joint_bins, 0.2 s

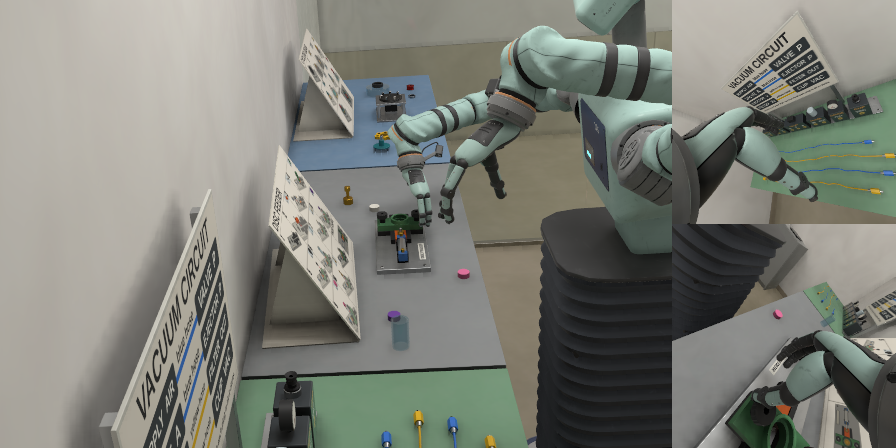R joints 41 65 -39 102 128 -84 -41, 426 -237 65, 0 0 -100, -12 99 0, 48, tips 22 5 105, 21 66 105, 5 65 105. L joints 38 132 -20 97 -97 84 -164, 399 519 442, 0 0 -100, -82 -57 0, 81, tips 13 10 103, 18 -89 104, 3 -90 105. Torso joints 241. Base. Camera 529 1566 922, 5 -90 -43, -100 -2 -7

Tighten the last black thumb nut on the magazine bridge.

133 124 126 119 130 124 126 117 127 131 127 128 128 128 128 128 128 126 128 130 128 128 128 128 255 128 128 128 128 128 128 128 128 128 128 128 128 128
